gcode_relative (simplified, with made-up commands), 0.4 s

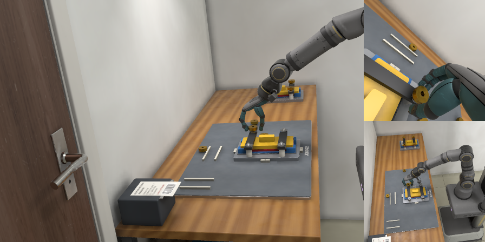R 494 -73 833, -1 0 -100, 98 -21 -1, 35, tips 12 15 105, 20 63 106, 5 63 105. Base. Camera 285 1287 1338, 30 -90 -31, -95 -27 -14

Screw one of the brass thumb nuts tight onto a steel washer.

G91 G1 X0.3 Y0.8 Z1.0 A0.2 B0.0 C33.9 S35.4
